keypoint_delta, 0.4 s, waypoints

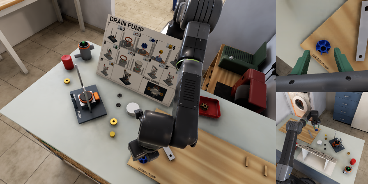R 70 580 159, 0 100 0, 90 0 43, 50. Base. Camera 646, 7 80 59, 100 -9 0

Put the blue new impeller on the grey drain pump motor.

R504545497504500493496500507
